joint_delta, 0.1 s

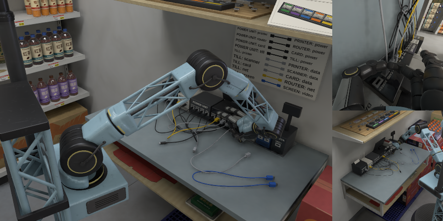R joints 14 56 2 80 59 76 -145, 832 67 50, 0 87 -50, -17 49 85, 0, tips 0 -14 159, 30 95 177, 0 7 160, -30 95 176. Torso joints 457. Base. Camera -126 -818 851, 47 73 -49, 85 -53 2

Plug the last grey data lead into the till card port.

R498505501488500501505500t500512493i500500500m500483489r500500500 B500500500
